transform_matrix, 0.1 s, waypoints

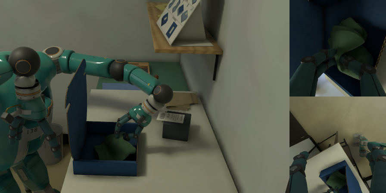R 450 -338 262, 0 0 -100, -100 3 0, 126, tips 0 -75 146, 12 74 147, -12 74 147. L 501 50 90, -59 -29 -76, 70 30 -65, 1, tips 0 9 144, 12 -10 146, -12 -8 146. Base. Camera 1002 -890 765, -36 83 -43, 91 41 4
right matrix: -0.033 -0.999 0.000 0.450 -0.999 0.033 -0.001 -0.338 0.001 0.000 -1.000 0.262; gripper: 0.126; thumb: 0.000 -0.075 0.146; index: 0.012 0.074 0.147; middle: -0.012 0.074 0.147
left matrix: -0.413 0.696 -0.587 0.501 0.910 0.298 -0.288 0.050 -0.025 -0.653 -0.757 0.090; gripper: 0.001; thumb: 0.000 0.009 0.144; index: 0.012 -0.010 0.146; middle: -0.012 -0.008 0.146
base: 0.000 0.000 0.000

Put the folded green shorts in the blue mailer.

right matrix: -0.036 -0.999 0.000 0.450 -0.999 0.036 -0.001 -0.338 0.001 0.000 -1.000 0.262
left matrix: -0.414 0.682 -0.603 0.510 0.910 0.296 -0.291 0.055 -0.020 -0.669 -0.743 0.077; gripper: 0.000; thumb: 0.000 -0.013 0.131; index: 0.012 0.010 0.136; middle: -0.012 0.010 0.137
